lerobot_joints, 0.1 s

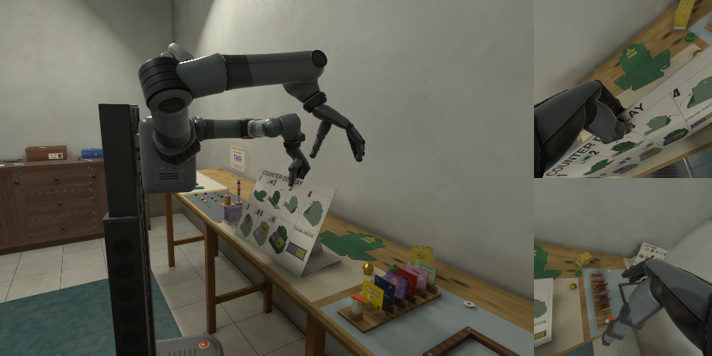R joints 36 121 -21 107 -81 69 -138, 492 -390 401, 0 0 -100, 91 -42 0, 96, tips 17 -13 122, 29 106 123, 6 107 125, -18 107 121. L joints 85 33 -68 107 79 -98 109, 486 -76 247, -38 -14 -91, -86 -31 41, 0, tips 17 -35 123, 24 -49 124, 6 -49 124, -13 -49 121. Torso joints 668. Base. Camera 110 -1161 518, 24 95 -21, 97 -24 2
{"right_j1.pos": 36.1, "right_j2.pos": 121.2, "right_j3.pos": -21.3, "right_j4.pos": 106.5, "right_j5.pos": -81.4, "right_j6.pos": 69.2, "right_j7.pos": -138.4, "right_grip.pos": 100, "right_thumb_x.pos": 16.9, "right_thumb_y.pos": -12.7, "right_thumb_z.pos": 121.9, "right_index_x.pos": 29.1, "right_index_y.pos": 106.0, "right_index_z.pos": 123.5, "right_middle_x.pos": 5.6, "right_middle_y.pos": 107.0, "right_middle_z.pos": 124.6, "right_ring_x.pos": -18.0, "right_ring_y.pos": 106.8, "right_ring_z.pos": 121.1, "left_j1.pos": 84.6, "left_j2.pos": 33.3, "left_j3.pos": -67.9, "left_j4.pos": 107.2, "left_j5.pos": 78.8, "left_j6.pos": -98.3, "left_j7.pos": 108.9, "left_grip.pos": 0, "left_thumb_x.pos": 16.5, "left_thumb_y.pos": -35.2, "left_thumb_z.pos": 122.8, "left_index_x.pos": 23.6, "left_index_y.pos": -48.8, "left_index_z.pos": 124.4, "left_middle_x.pos": 5.6, "left_middle_y.pos": -49.4, "left_middle_z.pos": 123.8, "left_ring_x.pos": -12.7, "left_ring_y.pos": -49.1, "left_ring_z.pos": 121.4, "t1.pos": 667.7, "forward.pos": 0.0, "left.pos": 0.0, "turn_left.pos": 0.0}

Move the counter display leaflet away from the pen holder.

{"right_j1.pos": 36.1, "right_j2.pos": 121.3, "right_j3.pos": -21.4, "right_j4.pos": 106.6, "right_j5.pos": -81.3, "right_j6.pos": 69.1, "right_j7.pos": -138.4, "right_grip.pos": 100, "right_thumb_x.pos": 16.8, "right_thumb_y.pos": -12.7, "right_thumb_z.pos": 121.9, "right_index_x.pos": 29.1, "right_index_y.pos": 105.9, "right_index_z.pos": 123.5, "right_middle_x.pos": 5.6, "right_middle_y.pos": 107.0, "right_middle_z.pos": 124.6, "right_ring_x.pos": -18.0, "right_ring_y.pos": 106.8, "right_ring_z.pos": 121.1, "left_j1.pos": 85.3, "left_j2.pos": 32.9, "left_j3.pos": -66.8, "left_j4.pos": 109.7, "left_j5.pos": 79.9, "left_j6.pos": -99.5, "left_j7.pos": 109.8, "left_grip.pos": 0, "left_thumb_x.pos": 19.8, "left_thumb_y.pos": -58.4, "left_thumb_z.pos": 113.8, "left_index_x.pos": 22.7, "left_index_y.pos": -34.3, "left_index_z.pos": 117.9, "left_middle_x.pos": 5.6, "left_middle_y.pos": -44.3, "left_middle_z.pos": 121.6, "left_ring_x.pos": -12.8, "left_ring_y.pos": -44.4, "left_ring_z.pos": 119.0, "t1.pos": 667.7, "forward.pos": 0.0, "left.pos": 0.0, "turn_left.pos": 0.0}
